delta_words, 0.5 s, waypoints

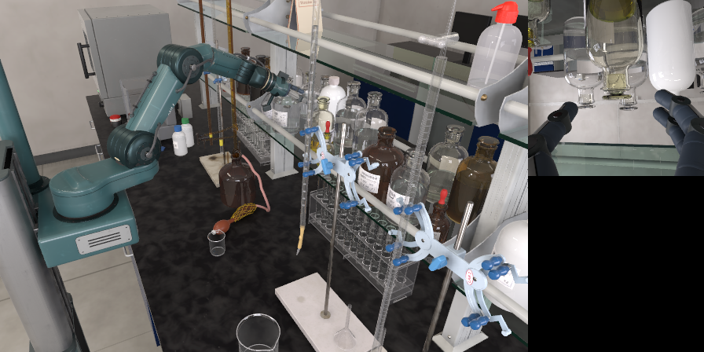R 125 423 1223, 84 47 26, -30 0 95, 72, tips 0 -44 123, 10 42 123, -10 42 123. Camera 917, -1 50 86, 100 1 0

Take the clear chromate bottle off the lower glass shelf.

R right 14 down 8 away 4 close 10t500505500i500495500m500495500
